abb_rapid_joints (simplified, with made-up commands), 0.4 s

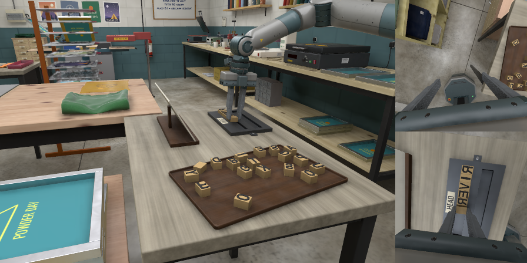R joints 55 111 -78 93 -79 64 -85, 284 -795 35, 7 -3 -100, -91 40 -8, 31. L joints 101 3 -82 85 -80 99 -97, 565 -98 219, 0 0 -100, 0 -100 0, 128. Torso joints 682. Base. Camera 1047 -87 361, -59 -72 -35, -77 64 -1
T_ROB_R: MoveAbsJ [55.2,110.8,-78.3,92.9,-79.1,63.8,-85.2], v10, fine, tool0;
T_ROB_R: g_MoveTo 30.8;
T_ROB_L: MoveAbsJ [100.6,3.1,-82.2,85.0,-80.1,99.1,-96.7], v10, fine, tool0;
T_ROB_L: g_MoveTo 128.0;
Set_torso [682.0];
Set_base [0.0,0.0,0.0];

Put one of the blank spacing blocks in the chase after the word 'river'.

T_ROB_R: MoveAbsJ [53.7,107.6,-76.3,88.5,-78.7,69.3,-86.3], v50, fine, tool0;
T_ROB_R: g_MoveTo 45.8;
T_ROB_L: MoveAbsJ [100.6,3.2,-82.2,85.1,-80.1,99.1,-96.6], v10, fine, tool0;
